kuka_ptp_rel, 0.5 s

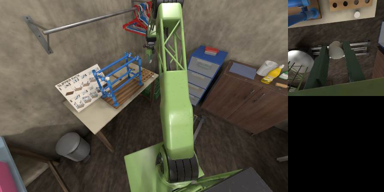R joints 14 45 87 0 48 -55, 931 -212 295, 0 0 -100, 65 -76 0, 28. Torso joints 711. Base. Camera 14 169 890, 62 -22 -75, -33 -95 0

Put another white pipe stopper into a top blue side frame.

PTP_REL {A1 -4.52, A2 -4.97, A3 0.32, A4 -0.26, A5 4.75, A6 10.03}
GRIP(0.0)
